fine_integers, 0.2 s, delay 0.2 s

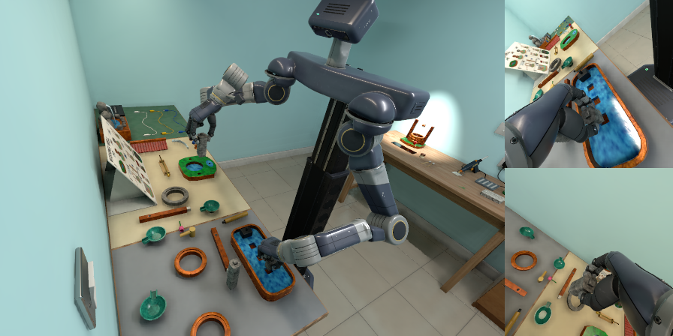R 424 -140 386, 0 -1 -100, 100 -1 0, 28, tips 16 24 124, 24 67 125, 6 67 125, -10 42 57, -22 41 52. L 298 218 77, 1 -1 -100, -2 100 -1, 27, tips 16 -25 124, 24 -67 125, 6 -67 125, -10 -42 58, -22 -42 52. Base. Camera 698 585 789, -48 -69 -55, -86 49 14
42351,-13985,38563,22259,22079,-84,2769,1561,2397,12413,2375,6651,12523,631,6680,12491,-968,4224,5748,-2172,4112,5207,29760,21796,7722,-285,31350,-189,2729,1583,-2459,12429,2400,-6701,12543,637,-6674,12540,-968,-4194,5786,-2186,-4152,5248,0,0,0

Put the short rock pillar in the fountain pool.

42356,-14002,38604,22267,22086,-77,1276,1653,3026,12280,2372,6310,12446,615,6430,12471,-983,4154,5740,-2095,4030,5258,29663,21925,6226,-290,31365,-131,1267,1483,-3259,12229,2400,-6302,12443,637,-6275,12340,-977,-4129,5809,-2161,-4154,5241,-2,-10,0
